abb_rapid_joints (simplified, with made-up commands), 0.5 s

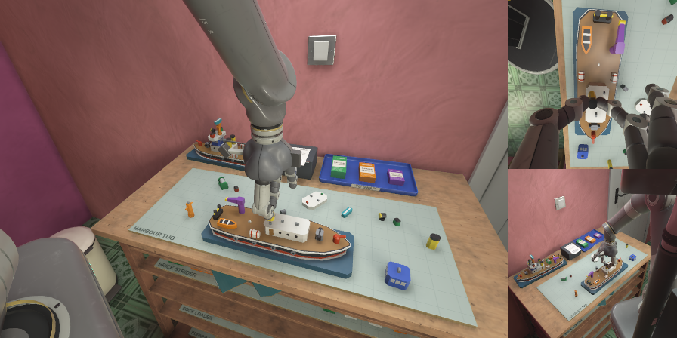R joints 16 19 23 123 -22 44 -24, 505 42 127, 3 2 -100, 89 45 4, 8, tips 0 -16 174, 30 99 175, 0 15 177, -30 101 174. Torso joints 702. Base. Camera 191 -269 505, 56 64 -53, 73 -68 -5
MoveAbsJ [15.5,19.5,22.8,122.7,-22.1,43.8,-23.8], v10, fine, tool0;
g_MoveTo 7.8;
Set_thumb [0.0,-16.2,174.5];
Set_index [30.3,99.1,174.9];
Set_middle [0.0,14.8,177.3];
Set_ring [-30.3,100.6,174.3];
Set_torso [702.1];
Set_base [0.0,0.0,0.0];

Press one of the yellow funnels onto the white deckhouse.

MoveAbsJ [15.5,20.1,22.6,122.8,-22.0,42.9,-23.4], v20, fine, tool0;
g_MoveTo 0.0;
Set_thumb [0.0,11.3,160.3];
Set_index [30.3,95.0,176.1];
Set_middle [0.0,-28.6,150.6];
Set_ring [-30.3,100.2,174.5];
